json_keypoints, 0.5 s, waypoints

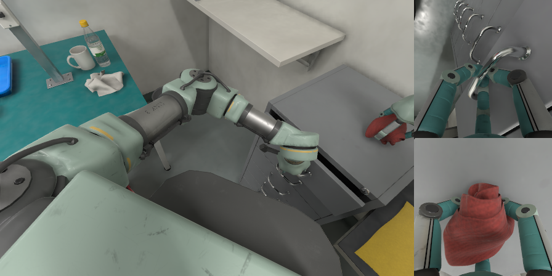R 628 -351 866, 0 0 -100, 10 99 0, 20, tips 0 -25 144, 14 7 143, -12 6 142. L 462 -128 757, 31 -21 -93, 87 45 19, 0, tips 0 7 146, 5 -3 145, -5 -2 145. Base. Camera 94 25 1342, 51 23 -83, 41 -91 -1
{"right": {"points": [628.3, -351.2, 985.9, 626.2, -370.6, 865.9, 630.2, -331.1, 866.0], "thumb": [0.0, -24.6, 144.2], "index": [14.0, 7.0, 143.1], "middle": [-12.0, 5.8, 142.3]}, "left": {"points": [424.4, -103.5, 868.2, 470.3, -123.6, 758.7, 452.9, -132.6, 754.9], "thumb": [0.0, 6.5, 145.9], "index": [5.3, -2.8, 144.9], "middle": [-4.7, -2.0, 144.6]}, "base": [0.0, 0.0, 0.000]}

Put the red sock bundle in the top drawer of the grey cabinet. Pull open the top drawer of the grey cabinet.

{"right": {"points": [628.1, -351.2, 985.5, 627.0, -360.8, 865.5, 629.0, -340.9, 865.5], "thumb": [0.0, -14.2, 142.6], "index": [1.9, 0.8, 139.4], "middle": [-0.9, 0.4, 139.1]}, "left": {"points": [340.1, -45.9, 871.3, 396.1, -53.2, 761.4, 344.0, -79.5, 752.5], "thumb": [0.0, -20.8, 125.6], "index": [-26.9, 15.0, 114.0], "middle": [26.4, 15.0, 114.3]}, "base": [-0.3, 0.2, 0.000]}
